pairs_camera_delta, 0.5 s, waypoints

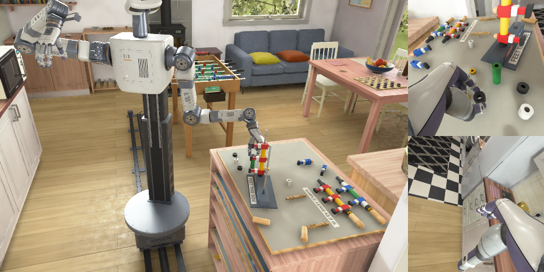R -637 -321 1307, -2 87 49, -18 48 -86, 96, tips 15 -12 123, 21 106 124, 4 106 125, -13 107 122, -28 104 102. L 262 101 1619, -28 95 13, -73 -30 61, 11, tips 15 -27 124, 15 -62 126, 6 -44 65, -10 -41 59, -22 -41 53. Base. Camera 932, 2 -87 -49

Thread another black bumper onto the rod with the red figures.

R: position x=+0 y=+0 z=+0 | L: position x=+46 y=-27 z=-66 rotation rx=-5.4 ry=-11.3 rz=-18.3 grip=-11 thumb thumb_x=+0 thumb_y=-5 thumb_z=-1 index index_x=+0 index_y=+4 index_z=-1 middle middle_x=+0 middle_y=+0 middle_z=+1 ring ring_x=+0 ring_y=+0 ring_z=+1 little little_x=+1 little_y=+1 little_z=+1 | base forward=+0 left=+0 turn_left=+0.0
